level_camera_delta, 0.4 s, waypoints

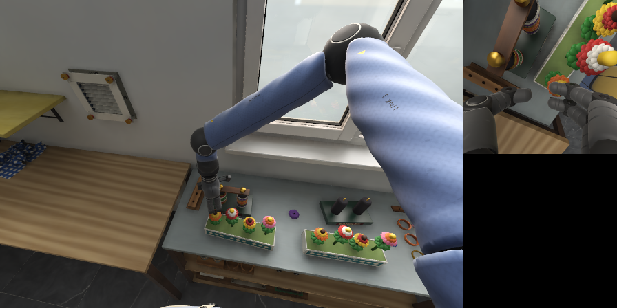R -84 754 445, 0 100 0, 27 0 -96, 27, tips 0 -25 158, 15 25 162, -15 25 162. Base. Head 10 45. Camera 1665, 0 71 70, 100 0 0

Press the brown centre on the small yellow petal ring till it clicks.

R508500469500500500498t500500500i500498498m500498499 B500500500 E500500
